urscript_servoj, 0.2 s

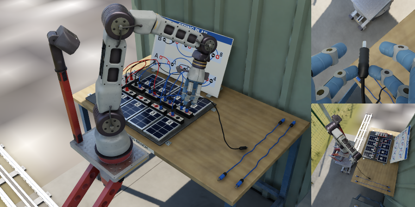R joints 28 7 113 -11 81 -72, 506 -204 406, -40 0 -92, 62 74 -27, 43, tips 18 -29 147, 18 30 147, -18 14 145, -18 -14 145. Torso joints 513. Camera -415 -1007 1267, 55 60 -58, 71 -70 -6
servoj([0.4918, 0.1191, 1.9750, -0.1882, 1.4212, -1.2595])
rq_move(167)
set_thumb([0.018, -0.029, 0.147])
set_index([0.018, 0.030, 0.147])
set_middle([-0.018, 0.014, 0.145])
set_ring([-0.018, -0.014, 0.145])
set_torso([0.513])

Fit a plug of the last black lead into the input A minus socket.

servoj([0.3976, 0.0031, 1.9791, -0.1494, 1.4262, -1.1693])
rq_move(168)
set_middle([-0.018, -0.004, 0.136])
set_ring([-0.018, 0.004, 0.137])
